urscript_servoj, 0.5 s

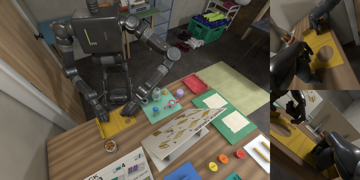R joints 11 17 -43 93 -12 -19 29, 473 3 10, 53 27 -81, 66 47 59, 0, tips 21 44 80, 17 47 124, 6 43 75, -10 40 67, -22 38 60. L joints 47 52 -77 99 68 -29 -12, 432 151 18, 8 -10 -99, -57 81 -13, 32, tips 17 -15 108, 16 -79 109, 6 -44 74, -10 -40 66, -21 -39 60. Torso joints 360. Base. Camera 811 208 830, -58 0 -81, 6 100 -4
servoj([0.1871, 0.3035, -0.7497, 1.6185, -0.2044, -0.3248, 0.5061]) # right
rq_move(255) # right
set_thumb([0.021, 0.044, 0.080]) # right
set_index([0.017, 0.047, 0.124]) # right
set_middle([0.006, 0.043, 0.075]) # right
set_ring([-0.010, 0.040, 0.067]) # right
set_little([-0.022, 0.038, 0.060]) # right
servoj([0.8209, 0.9049, -1.3484, 1.7361, 1.1947, -0.5096, -0.2065]) # left
rq_move(171) # left
set_thumb([0.017, -0.015, 0.108]) # left
set_index([0.016, -0.079, 0.109]) # left
set_middle([0.006, -0.044, 0.074]) # left
set_ring([-0.010, -0.040, 0.066]) # left
set_little([-0.021, -0.039, 0.060]) # left
set_torso([0.360])
set_base([0.000, 0.000, 0.0000])

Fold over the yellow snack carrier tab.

servoj([0.1830, 0.2963, -0.7533, 1.6003, -0.2083, -0.3239, 0.5047]) # right
set_index([0.018, 0.043, 0.123]) # right
set_middle([0.006, 0.044, 0.075]) # right
servoj([0.8013, 0.8498, -1.3537, 1.6808, 1.1735, -0.4835, -0.2072]) # left
rq_move(178) # left
set_thumb([0.016, -0.017, 0.108]) # left
set_index([0.015, -0.079, 0.109]) # left
set_middle([0.006, -0.044, 0.075]) # left
set_little([-0.021, -0.040, 0.059]) # left
set_base([0.000, 0.000, -0.0008])
